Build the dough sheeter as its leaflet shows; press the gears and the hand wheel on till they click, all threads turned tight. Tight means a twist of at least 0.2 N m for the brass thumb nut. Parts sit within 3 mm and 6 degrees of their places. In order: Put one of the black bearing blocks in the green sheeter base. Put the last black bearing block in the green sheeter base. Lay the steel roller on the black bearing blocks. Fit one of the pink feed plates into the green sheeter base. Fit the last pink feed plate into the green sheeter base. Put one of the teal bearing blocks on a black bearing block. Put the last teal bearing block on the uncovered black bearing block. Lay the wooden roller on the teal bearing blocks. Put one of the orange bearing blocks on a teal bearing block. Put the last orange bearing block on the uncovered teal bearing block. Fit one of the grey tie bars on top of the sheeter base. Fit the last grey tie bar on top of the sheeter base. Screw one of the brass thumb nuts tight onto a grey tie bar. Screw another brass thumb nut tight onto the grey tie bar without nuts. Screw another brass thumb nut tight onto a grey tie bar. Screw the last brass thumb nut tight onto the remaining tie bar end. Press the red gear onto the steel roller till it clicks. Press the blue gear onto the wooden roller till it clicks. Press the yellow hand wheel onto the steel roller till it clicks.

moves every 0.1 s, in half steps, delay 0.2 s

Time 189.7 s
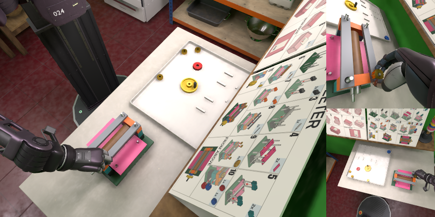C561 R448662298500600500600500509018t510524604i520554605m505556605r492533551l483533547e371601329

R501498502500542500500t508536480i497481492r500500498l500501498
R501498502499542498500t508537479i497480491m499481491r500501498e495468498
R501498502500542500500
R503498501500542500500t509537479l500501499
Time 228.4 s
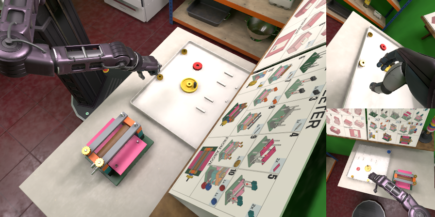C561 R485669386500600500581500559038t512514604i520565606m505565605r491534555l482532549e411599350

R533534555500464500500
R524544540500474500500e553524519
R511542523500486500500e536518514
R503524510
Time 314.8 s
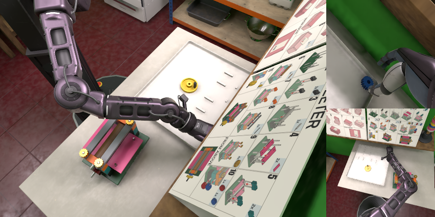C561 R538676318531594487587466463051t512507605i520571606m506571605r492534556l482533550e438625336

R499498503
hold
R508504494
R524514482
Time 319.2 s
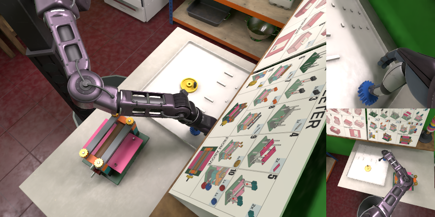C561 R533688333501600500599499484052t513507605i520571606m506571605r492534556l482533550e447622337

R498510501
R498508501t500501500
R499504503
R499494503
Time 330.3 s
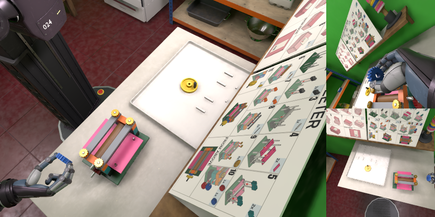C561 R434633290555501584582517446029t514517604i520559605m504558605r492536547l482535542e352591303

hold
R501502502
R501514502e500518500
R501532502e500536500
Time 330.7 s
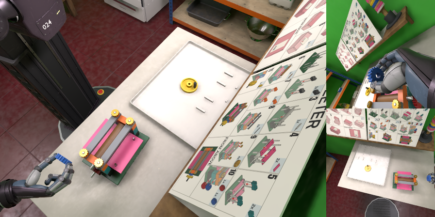C561 R434633290555501584582517446030t512517604i520559605m505559605r492536547l482535542e352591303

R501548502e500550500
R501554502e502554499
R501554502e502554499
R501546502e502548499
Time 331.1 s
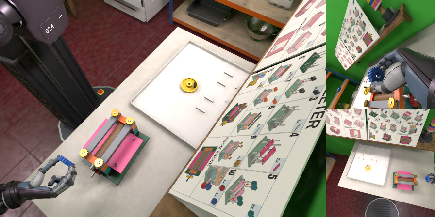C561 R434640290555501584582517446030t512517604i520559605m505559605r492536547l482535542e352600303

R501532502e500536500
Re498522501
hold
hold
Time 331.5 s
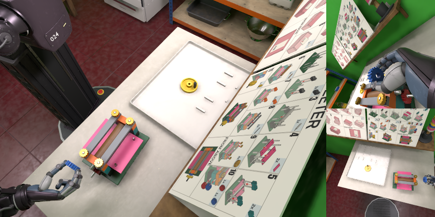C561 R434649290555501584582517446030t511517604i520559605m505559605r492536547l482535542e352607303

Rt504529490m500485494
hold
hold
R498514501
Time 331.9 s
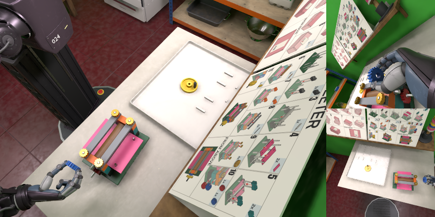C561 R434649290555501584582517446030t512517604i520559605m504559605r492536547l482535542e352607303

R496534495
R492560488
R491580482
R492592484
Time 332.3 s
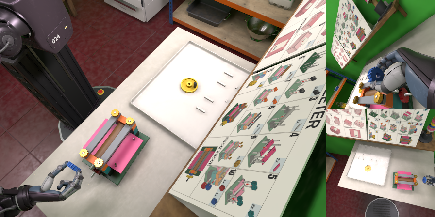C561 R433653289555501584582517446030t513517604i520559605m504559605r492536547l482535542e353612303

R495594489
R503572507
R517540530t503532489i498483495
R518514533t503535486i498481494m500483492
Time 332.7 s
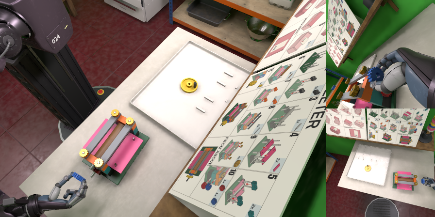C561 R431671286555501584582517446030t513517604i520559605m504559605r492536547l482535542e358628303

R512502521t502530490i498484496m500486494
hold
hold
Ri497484495
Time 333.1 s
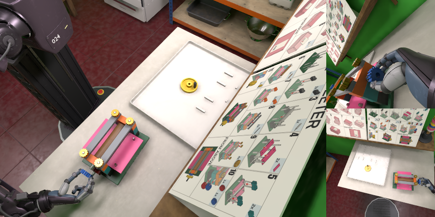C561 R434675290555501584582517446029t513517604i521559606m504559605r492536547l482535542e358628303

R502498504
R507496510
R513496518502500499500
R515498522
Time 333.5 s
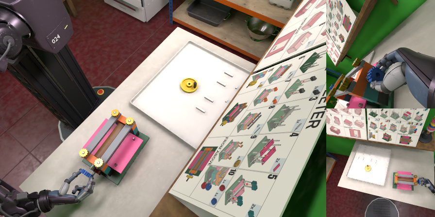C561 R434674291555501584582517446029t513517604i520559606m504559605r492536547l482535542e357628303

R515500522
R512500521
R513498523
R512498521
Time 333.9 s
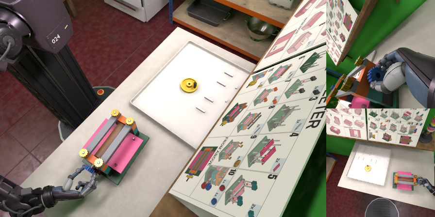C561 R437674295555500584582517446029t513517604i520559606m504559605r492536547l482535542e357628303

R512498521
R515500526t504533488i498482495m501484494
R517498530t504537485i498481493m500483493
R516498528t505540482i497479492m500481492
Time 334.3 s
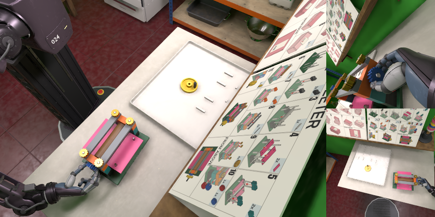C561 R438674296555500583582517445029t512516604i520558605m505558604r492536547l482535542e357627303

R514498524
R508498516
R501498506500498500500
R496498495
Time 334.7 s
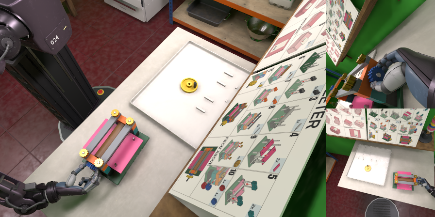C561 R438674296555500583582517446029t512517604i520558605m505558604r492536547l482535542e357627303

R493498490
R494498492
Rt504537486i498481494m500483494
Rt503530490i499485495m500487495
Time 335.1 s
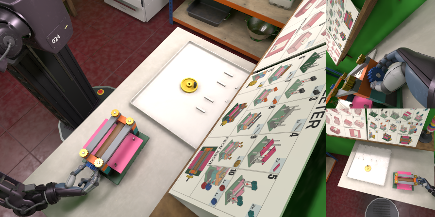C561 R438674295554500584583517446029t512516604i520558605m505558604r492536547l482535542e358627303

hold
Ri498485496
hold
hold
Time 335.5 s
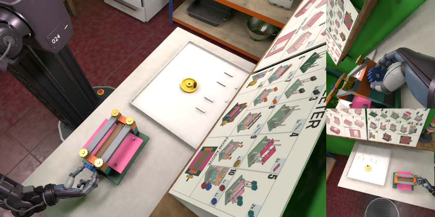C561 R437674295554500584583517446029t512516604i521558605m505559605r492536547l482535542e357627303

R500498500
hold
hold
hold
R503500507500502500500
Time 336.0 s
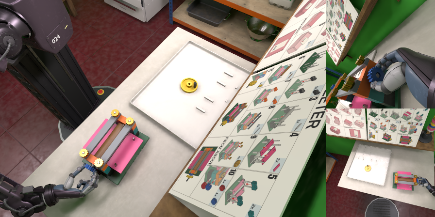C561 R437674294555500584583517446029t512516604i521558605m505559605r492536547l482535542e357627303

R506500513
R509498518500502500500t505530490i497484495m499486495
R510496520498502501500
R510498520498504501500t505532489i497483494m500485494
R514498524t505535487i497481494m500483494
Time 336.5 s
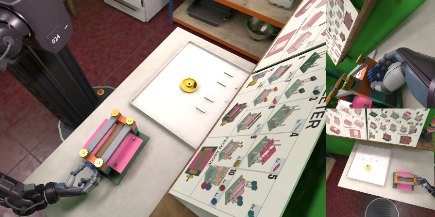C561 R438674296556500583582518445029t512516604i521558605m504559605r492536547l482535542e357626303

R517496530500502500500t505539484i496480493m500482493
R518496533t504540483i496479493
R519496535
R519498531500500500500
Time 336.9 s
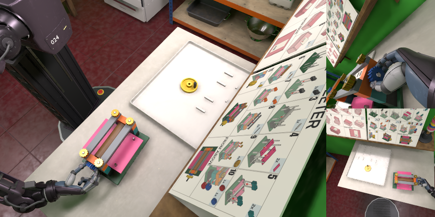C561 R438674297558501581580518443029t512517604i520558605m504558604r492536547l482535542e356625303

R512498521
R507498510
R501498502
R497498495
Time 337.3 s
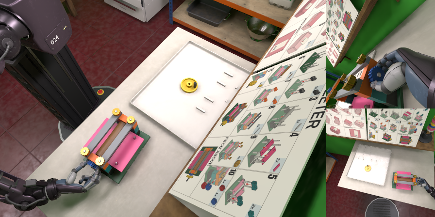C561 R439674298558501582580518443029t512517604i521558605m504559604r492536547l482535542e356625303

R492498488
R489498483
Rt504533488i497483494m501484494
Rt504529490i498485495m501486495
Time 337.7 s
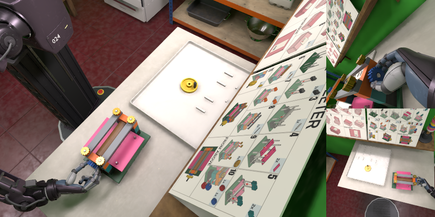C561 R438674296558501582580518443029t512517604i521558605m504559605r492536547l482535542e356625303

Rt504533488i497483494m500484494
Rt505537485i497481493m500482492
Rt506540482i496479492m500480491
R500500500t503522494i499489497m500490496
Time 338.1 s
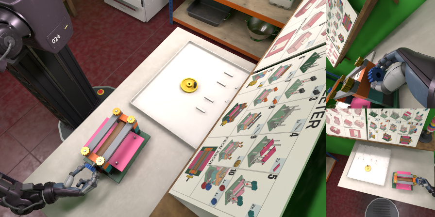C561 R437674295558501582580518443029t512517604i521558605m504559605r492536547l482535542e356626303

Rt500499500i501500500m499500500
Rt500498500i501502500m500502500
Rt500496500i500504500m500504500
Rt500491499i499510500m501511500r500500501l500500501
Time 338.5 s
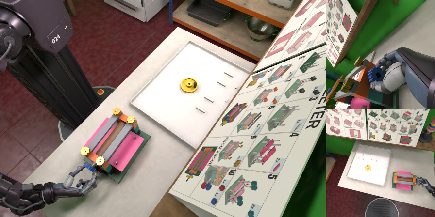C561 R437674295558501582580518443032t512515604i521559605m504559605r492536547l482535542e356626303

Rt501492500i499510500m501512500r500498505l500499502
Rt501496500i499506500m501506500r500499504l501498505
Rt501501500r500498506l500499503
Rt500502500
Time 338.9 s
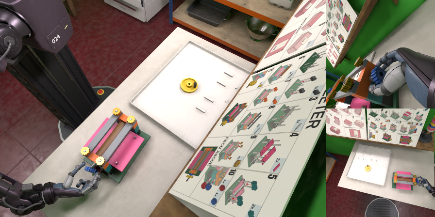C561 R437674295558501582580518443051t512507604i520570606m505571605r492535550l482534545e356626303

Rm500499500r500499504l500500501
Rr500500502
Rl500500501
R496498497500496500500t500501500l500500501
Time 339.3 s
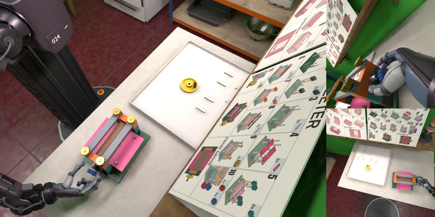C561 R437674295558501582580518443049t513508604i520570606m505570605r492534554l482533547e356626303

R490498485502490499500l500500501
R488500484502490499500l500500501
R493500490l500500501
R498500501500498500500m500499500l501499502
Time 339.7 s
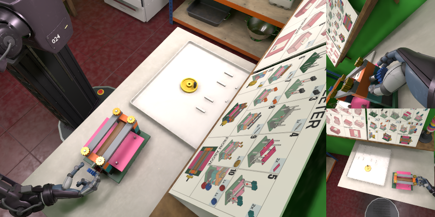C561 R435674292554500584583518447048t513509604i520569606m505570605r492534555l482533548e357628303

hold
hold
hold
hold
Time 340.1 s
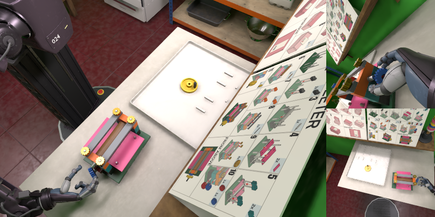C561 R435674292553500585583518448048t513509604i520569606m505570605r492534555l482532550e358628303

hold
hold
Rm500499501
Rm500498501
hold
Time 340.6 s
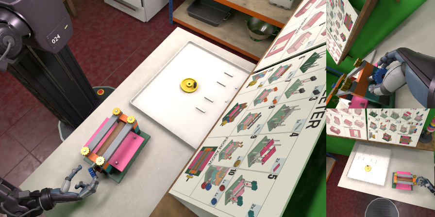C561 R435674292553500585583518448048t513509604i520569606m505570605r492534555l482532550e358628303

hold
hold
Rt500506500i500494500m500498499
Rt500512500i500488500m500499499
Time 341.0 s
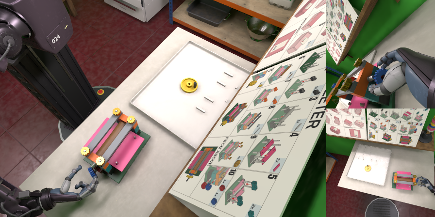C561 R435674292553500585583518448047t513509604i520569606m506569606r492534555l482532550e358628303

Rt500512500i500488499
Rt500511500i500492500
Rt500502500i500495500
Rt500502500i500496500
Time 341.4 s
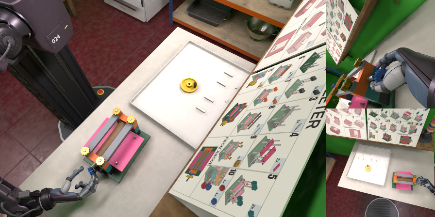C561 R435674292553500585583518448031t513520604i520558605m506568605r492534555l482532550e358628303

Rt500499500i500499500
Rt501510498i499496499m499494499r500500499l500501499
Rt502524491i498489496m499487497r500500498l500500498
Rt504535482i497482493m499480494r500500497
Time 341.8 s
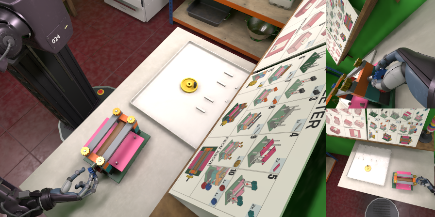C561 R435674292553500585583518448026t513522604i520554605m506568605r492534555l482532550e358628303

Rt504529482i498485493m499483494l501500498
Rt502515492i499490496m500490497r500500498l501501498
R502500504t503510495i499491496m500497500r500500498
R505500511t500480508i501507503m501504505r500500502l500500502
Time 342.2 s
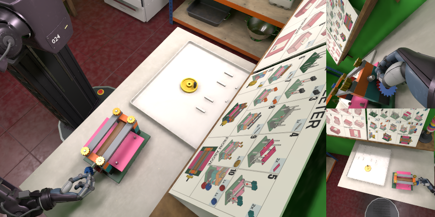C561 R435674292553500585583518448000t512545596i519547603m504550600r492534552l483533547e358628303

R511498519r500499503
R512498521l500499502
R511498519r500500502l500500502
R511498517
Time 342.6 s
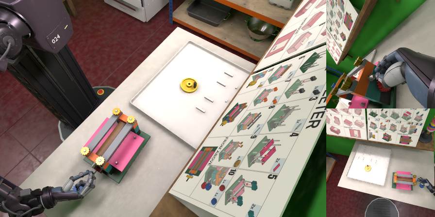C561 R436674294553500585583518448010t512530603i520552605m505553605r492533554l482533549e357628303

R510498515
R510500515
R510500515
hold
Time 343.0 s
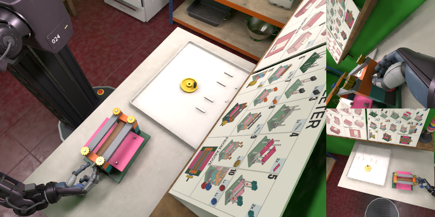C561 R439674298553500585583518448016t513525604i520553606m505554605r492533555l482533550e357627303

R503498505
R496498495
R488498484
R482500473
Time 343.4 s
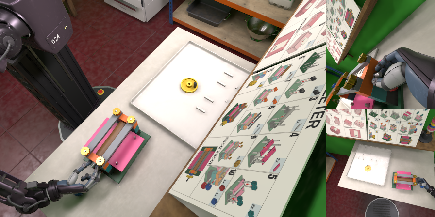C561 R439674298553500585583518448016t512525604i520553606m505554605r492533555l482533550e357627303

R482500471
R489500483
hold
R501498502
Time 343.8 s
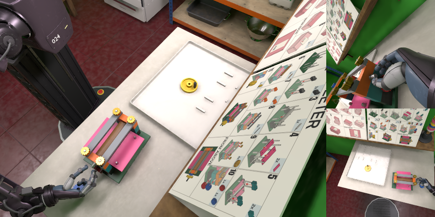C561 R436674293553500585583518448016t512525604i520553606m505554605r492533555l482533550e358628303

hold
hold
R505500511
R510500520
R513500523
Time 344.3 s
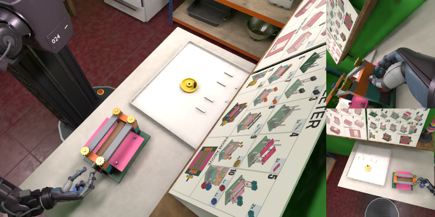C561 R436674293553500585583518448016t512525604i520553606m505554605r492533555l482533550e358628303

R511498519
R511498517
R511500517
R511500517
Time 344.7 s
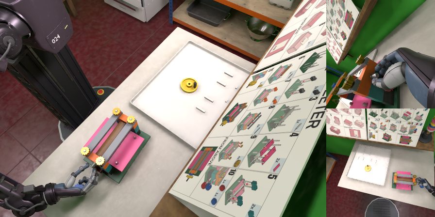C561 R438674297553500585583518448016t512525604i520553606m505554605r492533555l482533550e357627303

R511500517
R509498514
R508498512
R502498504
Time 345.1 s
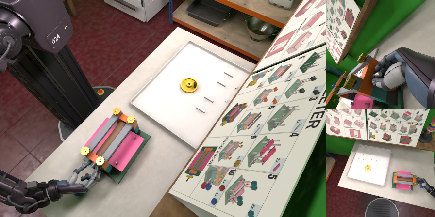C561 R439674298554500584583518447016t513525604i520553606m505554605r492533555l482533550e357627303

R496498495
R491498486
R485500478
R484500477
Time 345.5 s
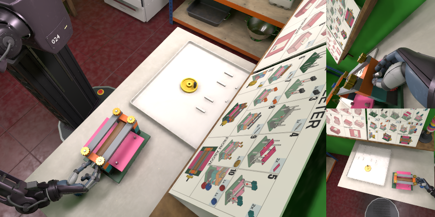C561 R438674297553500585583518448016t512525604i520553606m505554605r492533555l482533550e357627303

R485500478
R492498488
hold
R501498502
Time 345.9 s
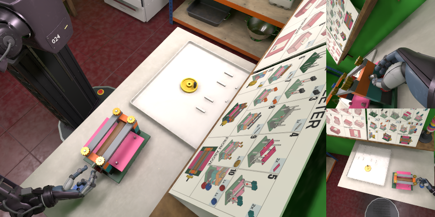C561 R436674293553500585583518448016t512525604i520553606m505554605r492533555l482533550e358628303

hold
hold
R491500486498500501500t500488500i500512500m500512500
R482498471493498503500t500483500i500518500m500518500
R480498472482496509500
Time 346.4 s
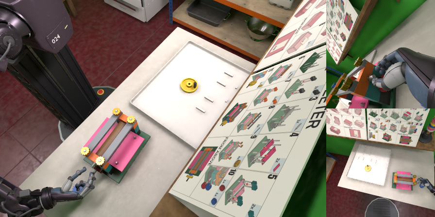C561 R435674292553500585583518448020t512523604i520556606m505556605r492533555l482533550e358628303

R487496486471496514500t500491500
R491494495466494517500
R493494499464494517500
R492494497464494517500
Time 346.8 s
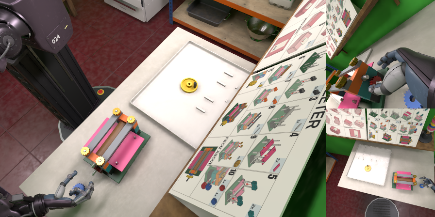C561 R431674288549522584584515447051t512507605i520571606m505572605r492533555l482533550e356623303

R493496499464494517500
R493496499464492517500
R493494499463492516500
R493494499465494515500
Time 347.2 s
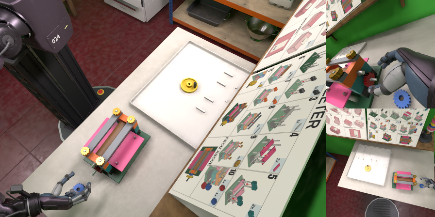C561 R430674287542545579584513448052t512507605i520571606m505572605r492533555l482533550e354614303

R494496501465494515500
R494496501463494516500
R494496501463492516500
R494496501463492516500
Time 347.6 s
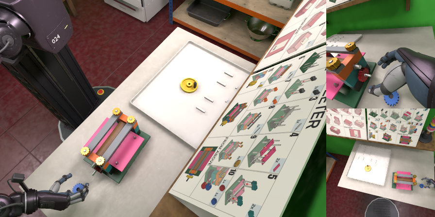C561 R428674286533567566586508449052t512507605i520571606m505572605r492533555l482533550e352606303

R494498501463494516500
R494498501465494515500
R494498501464494513500
R494498501464494513500
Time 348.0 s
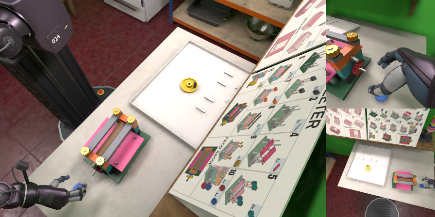C561 R426675285522585548587505451052t512507605i520571606m505572605r492533555l482533550e352598305

R495498503464494513500
R495498503462494514500
R495498503462492514500
R492500502464492513500
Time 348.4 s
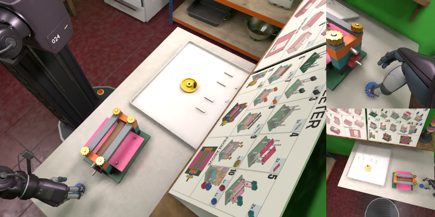C561 R424675284512596526589501454052t512507605i520571606m505572605r492533555l482533550e354588306

R494506501466494512500
R495520503471496509500
R497532504481496507500
R499526503490498503500
